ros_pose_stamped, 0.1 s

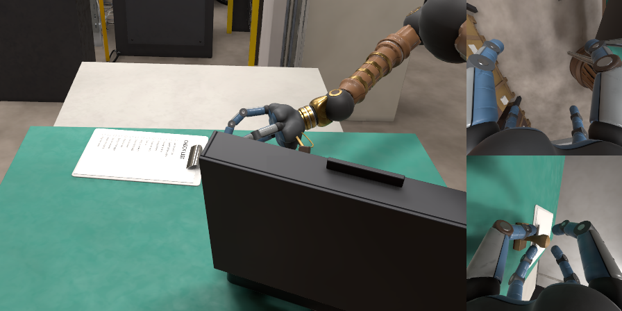R 792 -210 68, 92 23 -32, 39 -60 70, 52, tips 0 -36 179, 35 0 179, 0 36 178, -35 0 179. L 420 612 279, 10 -3 -99, 47 -88 7, 195, tips 0 110 179, 110 0 179, 0 -110 179, -110 0 179. Camera 885 917 814, -6 -82 -56, -100 4 5
right_pose: {position: {x: 0.7924, y: -0.2100, z: 0.0683}, orientation: {x: 0.699, y: 0.412, z: 0.561, w: 0.168}}
right_gripper: {position: 0.0517}
right_thumb: {thumb_x: 0.0000, thumb_y: -0.0357, thumb_z: 0.1787}
right_index: {index_x: 0.0354, index_y: -0.0003, index_z: 0.1785}
right_middle: {middle_x: 0.0000, middle_y: 0.0356, middle_z: 0.1785}
right_ring: {ring_x: -0.0354, ring_y: -0.0001, ring_z: 0.1786}
left_pose: {position: {x: 0.4198, y: 0.6117, z: 0.2788}, orientation: {x: 0.968, y: 0.246, z: 0.044, w: 0.026}}
left_gripper: {position: 0.1954}
left_thumb: {thumb_x: 0.0000, thumb_y: 0.1098, thumb_z: 0.1788}
left_index: {index_x: 0.1099, index_y: 0.0000, index_z: 0.1788}
left_middle: {middle_x: 0.0000, middle_y: -0.1099, middle_z: 0.1788}
left_ring: {ring_x: -0.1099, ring_y: 0.0000, ring_z: 0.1788}

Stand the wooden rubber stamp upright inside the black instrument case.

right_pose: {position: {x: 0.7907, y: -0.2101, z: 0.0693}, orientation: {x: 0.741, y: 0.397, z: 0.525, w: 0.132}}
right_gripper: {position: 0.0524}
right_thumb: {thumb_x: 0.0000, thumb_y: -0.0361, thumb_z: 0.1787}
right_index: {index_x: 0.0360, index_y: -0.0003, index_z: 0.1785}
right_middle: {middle_x: 0.0000, middle_y: 0.0363, middle_z: 0.1785}
right_ring: {ring_x: -0.0360, ring_y: -0.0001, ring_z: 0.1786}
left_pose: {position: {x: 0.4200, y: 0.6115, z: 0.2787}, orientation: {x: 0.968, y: 0.245, z: 0.045, w: 0.026}}
